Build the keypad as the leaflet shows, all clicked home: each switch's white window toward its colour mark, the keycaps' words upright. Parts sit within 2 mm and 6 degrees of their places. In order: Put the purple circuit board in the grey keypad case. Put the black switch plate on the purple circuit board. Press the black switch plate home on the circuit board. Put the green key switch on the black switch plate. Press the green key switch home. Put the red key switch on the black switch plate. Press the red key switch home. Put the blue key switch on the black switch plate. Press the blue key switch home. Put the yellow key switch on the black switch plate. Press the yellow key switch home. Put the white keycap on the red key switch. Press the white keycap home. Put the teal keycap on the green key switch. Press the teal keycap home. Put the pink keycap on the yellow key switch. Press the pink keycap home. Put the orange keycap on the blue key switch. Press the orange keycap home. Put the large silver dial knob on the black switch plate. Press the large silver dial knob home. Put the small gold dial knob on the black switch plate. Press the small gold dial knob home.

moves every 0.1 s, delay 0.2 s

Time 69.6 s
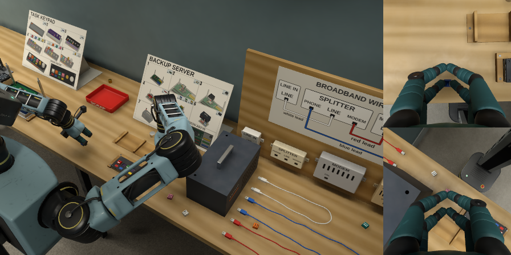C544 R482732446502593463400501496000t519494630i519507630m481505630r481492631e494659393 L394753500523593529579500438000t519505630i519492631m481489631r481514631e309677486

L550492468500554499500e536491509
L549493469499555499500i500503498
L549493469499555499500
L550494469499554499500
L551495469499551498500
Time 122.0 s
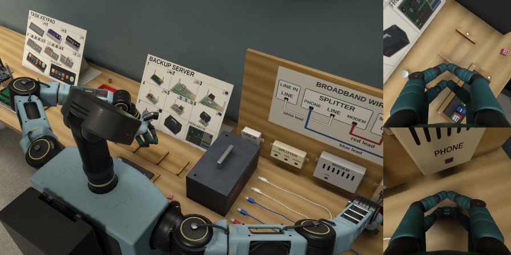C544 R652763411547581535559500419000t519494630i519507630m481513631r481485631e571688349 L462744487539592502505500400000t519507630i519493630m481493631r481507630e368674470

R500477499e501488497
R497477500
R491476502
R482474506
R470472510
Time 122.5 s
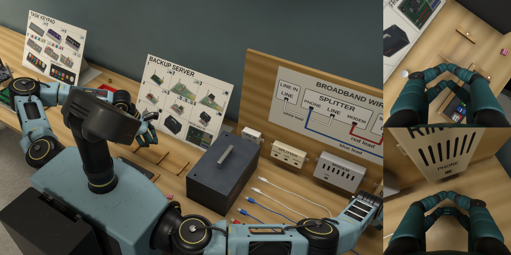C544 R652756411547581535560500420000t519494630i519507630m481513631r481485631e571684347 L462744487539592502505500400000t519507630i519493630m481493631r481507630e368674470

R460471514e497490474
R450468518e496492474
R448465518500499500500
R470462511500495500500 Lm500504498
R498461500500491500500
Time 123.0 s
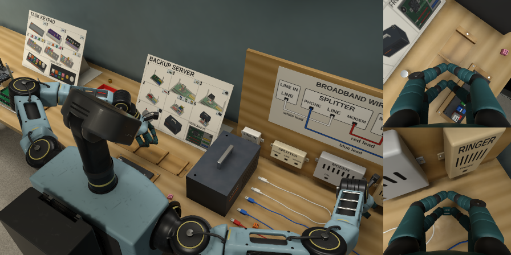C544 R639744416547581535560500420000t519494630i519507630m481513631r481485631e570679337 L462744487539592502505500400000t519507630i519493630m481493631r481507630e368674470

R523459490500486500500
R534457486500482500500
R537458485500481500500
R534459486500481500500
R530463488500485500500
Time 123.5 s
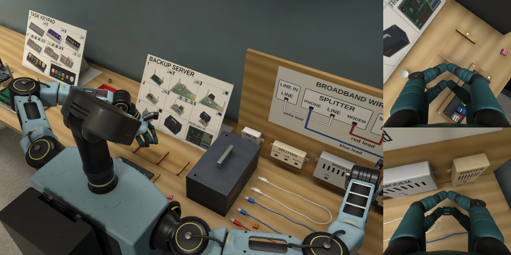C544 R641728416541581542572500430000t519494630i519507630m481513631r481485631e569677333 L462744487539592502505500400000t519507630i519493630m481494630r481507630e368674470

R525469490500488500500
R516479493
hold
R501496498500499499500
R499498499
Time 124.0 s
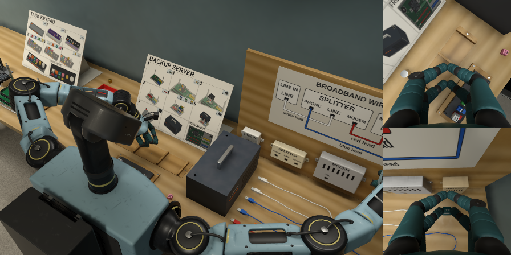C544 R652715412532581549583501445000t519494630i519507630m481513631r481485631e570674342 L462744487539592502505500400000t519507630i519493630m481494630r481507630e368674470

hold
hold
B499503500
B497513500
B493528500
B490542500
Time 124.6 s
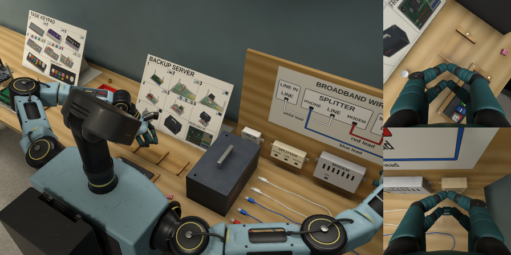C544 R652715412532581549584500445000t519494630i519507630m481513631r481485631e570674342 L462744487539592502505500400000t519507630i519493630m481494630r481507630e368674470

Lm500503499 B487552501
B486558501
B485560500
B486558500
B488551500
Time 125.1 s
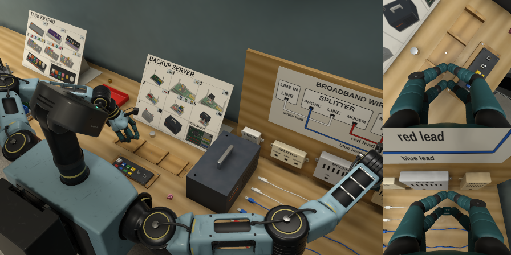C544 R634714418532581549584500445000t519494630i519507630m481513631r481485631e549674349 L444744493539592502506500400000t519507630i519493630m481494630r481507630e346674476

B491541501
B493527500
B497513500
hold
hold
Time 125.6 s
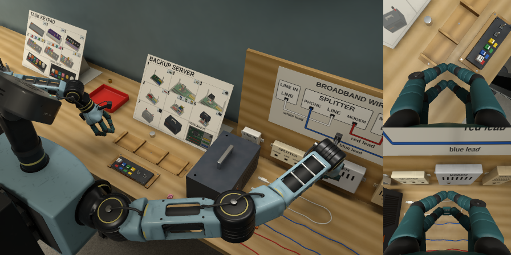C544 R606714428532581549584499445000t519494630i519507630m481513631r481485631e526674358 L417744503539592502506500400000t519507630i519493630m481493631r481507630e324674485

hold
hold
hold
hold
hold
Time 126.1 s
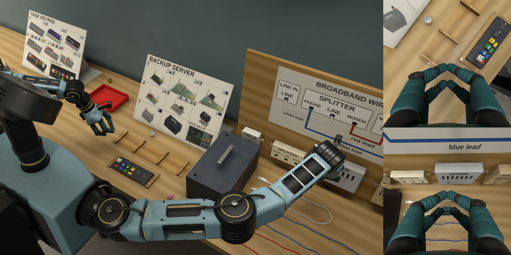C544 R607715427532581549584500445000t519494630i519507630m481513631r481485631e525674358 L417744502539592503506500400000t519507630i519493630m481493631r481507630e323674485

Lm500504498
hold
hold
R495485500
R490474502
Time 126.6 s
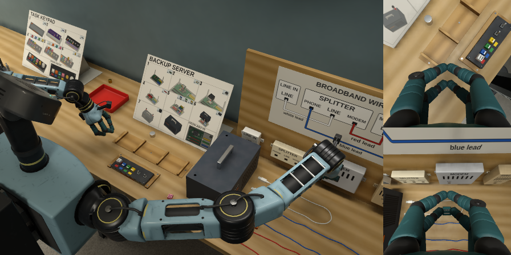C544 R607715428532581549584500445000t519494630i519507630m481513631r481485631e525674358 L417744502539592502506500400000t519507630i519493630m481494630r481507630e323674485

R473471507
R454478512
R438490516
R430498519
R427504520
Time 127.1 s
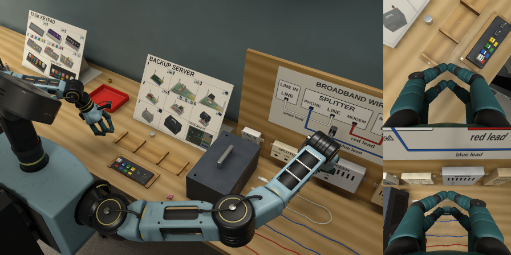C544 R600708430532581549584500445000t519494630i519507630m481513631r481485631e525672353 L417744502539592502506500400000t519507630i519493630m481494630r481507630e323674485

R427507521
R427507521
R426507520
R426507520
R426508520e501497504
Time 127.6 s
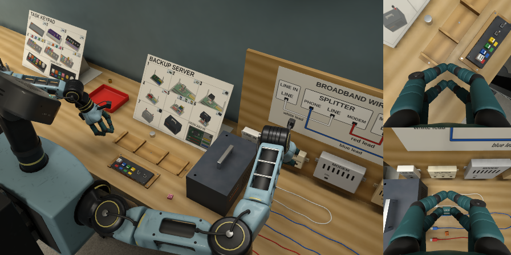C544 R572708438533581549583499445000t519494630i519507630m481513631r481485631e522675342 L417744502539592502506500400000t519507630i519493630m481494630r481507630e323674485

R426508520e502492509
R426508520 Lm500503499
R427508520
R427508520
R427508520
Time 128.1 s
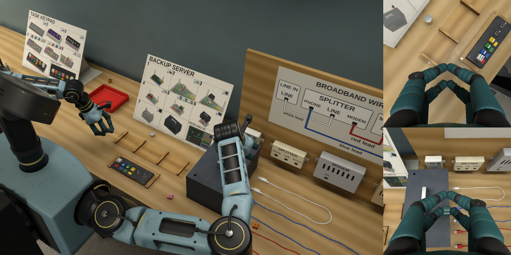C544 R542711446533581549583499445000t519494630i519507630m481513631r481485631e523674343 L417744502539592502506500400000t519507630i519493630m481494630r481507630e323674485

R427508520
R427508520e501479549
R427507520e498477554
R427507520e493476560
R427507520
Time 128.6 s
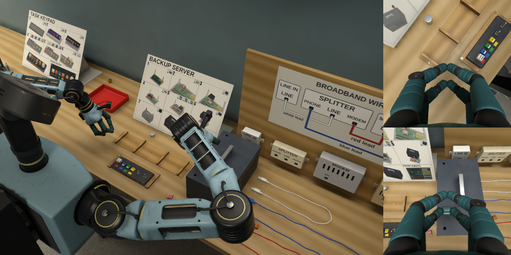C544 R516714453533581549583499445000t519494630i519507630m481513631r481485631e524668357 L417744502539592503506500400000t519507630i519493630m481494631r481507630e323674485

R427507520
R428507519
R428507519501500500500
R428507519e462491567
R427507519e456493564
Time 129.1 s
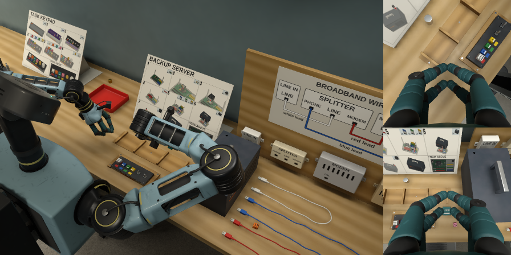C544 R483718463533581548583499445000t519494630i519507630m481513631r481485631e519660384 L417744502539592502506500400000t519507630i519493630m481494631r481507630e323674485

R428509519e451497560 Lm500504498
R432517518e450506555
R439527516e452513548
R456542512e462521537
R473554507
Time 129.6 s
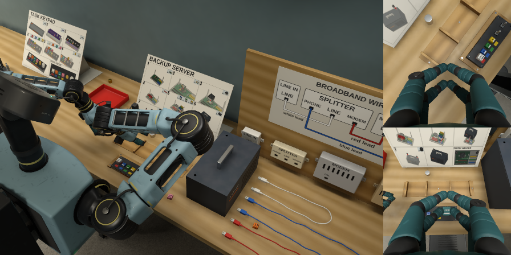C544 R453721471534581549583499444000t519494630i519507630m481513631r481485631e500657410 L417744503539592502506500400000t519507630i519493630m481494630r481507630e323674485

R488558502
R497555499
R500547498
R501539499
R501530499t500501499
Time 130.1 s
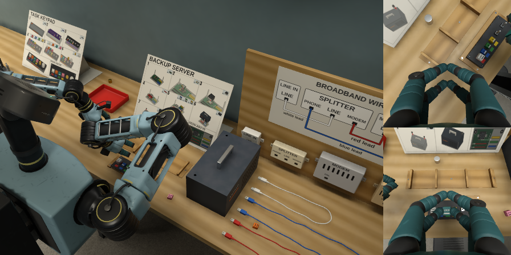C544 R441742475533581549583499445000t519494630i519507630m481513631r481485631e488667422 L417744503539592502506500400000t519507630i519493630m481494630r481507630e323674485

R501521499
R501512498t500502499
hold
hold
hold
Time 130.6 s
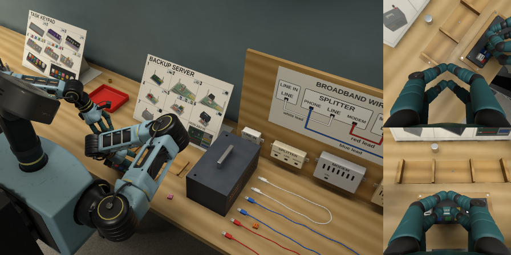C544 R441754475533581549583499445000t519493630i519507630m481513631r481485631e486674424 L417744503539592502506500400000t519507630i519493630m481494630r481507630e323674485

hold
hold
Lm500503499
hold
hold
hold
hold
R502500498
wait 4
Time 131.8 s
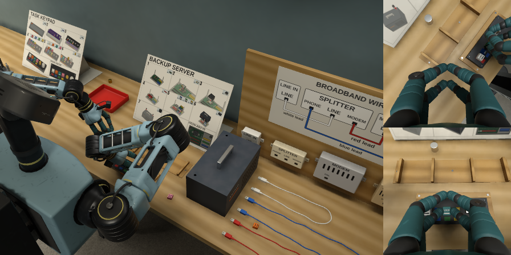C544 R441754474533581549583500445000t519494630i519507630m481513631r481485631e487674424 L417744503539592502506500400000t519507630i519493630m481494631r481507630e323674485

R501502498
R501504497500499501500
R501505497
R501505498
R501504499500500500500
R501503499 Lm500504498
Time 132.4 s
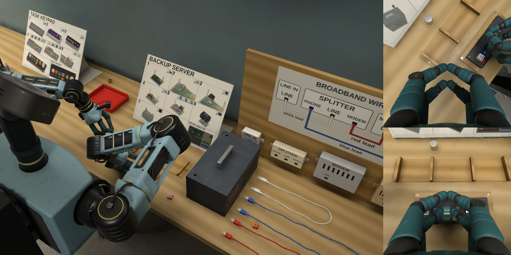C544 R442756474532581549584500446000t519494630i519507630m481513631r481485631e487675424 L417744503539592502506500400000t519507630i519493630m481494631r481507630e323674485

R500502499
Rm500495498
R501501498 Lm500504499
hold
hold
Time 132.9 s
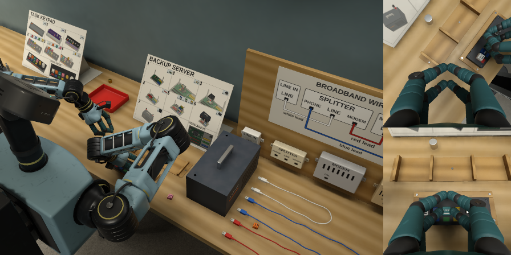C544 R442757474532581549584500445000t519494630i519507630m481512631r481485631e487676424 L417744503539592502506500400000t519507630i519493630m481494630r481507630e323674485

hold
Rt500501500i500498499m500497499r500506499
Rt500495500i500504500m500501499r500502499
R500501499t500490501i500509501m500505501r500499500
Rt500490501i500511501m500505501r500498500
Rm500505501
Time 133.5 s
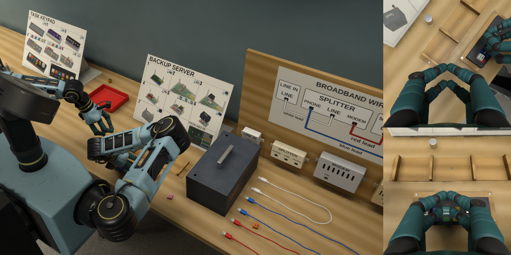C544 R442757474532581549584500445000t519493631i519507630m481512631r481484631e487676424 L417744503539592502506500400000t519507630i519493630m481494631r481507630e323674485

hold
Ri500502500
Rm500505501
hold
R501499499
R501497499m500506501
R501493499
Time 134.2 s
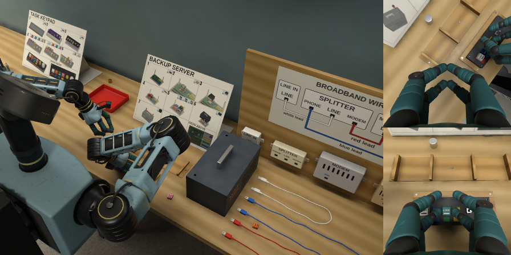C544 R442757474532581549584500445019t519483631i519518631m481515631r481482631e487676424 L417744503539592502506500400000t519507630i519493630m481494631r481507630e323674485

R500491499m500506501
R500491499t500502500i500498500m500503501r500502500
R499493499t500506500i500494500m500495500r500506500
Lm500503498
R499498498t500506500i500494500m500493500r500506500
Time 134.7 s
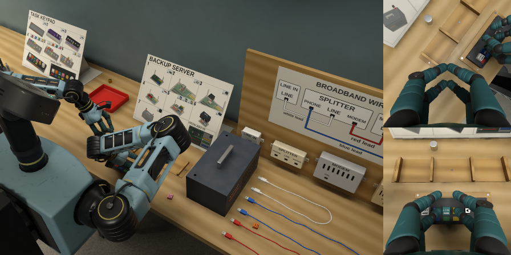C544 R442755474532581549584500445017t519484631i519517631m481521632r481483631e487675424 L417744502539592502506500400000t519507630i519493630m481494631r481507630e323674485

Rt500506500i500494500m500494500r500506500
Rt500506500i500494500m500494500r500506500
Rt500506500i500494500m500494500r500506500
R500501499i500495500m500494500r500505500
R501503499m500494499
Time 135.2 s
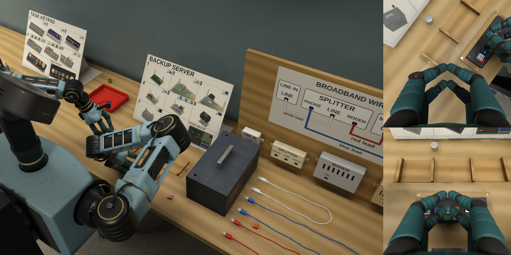C544 R441754474532581549584500445000t519493632i519509632m481512632r481492631e487674424 L417744503539592502506500400000t519507630i519493630m481494630r481507630e323674485

R501504499t500504498i500494498m500496498r500504498
R501505499m500496498r500504498
R501507499
R502509499t500504498i500493497m500495498r500506498
R502509499t500506498i500492497m500494498
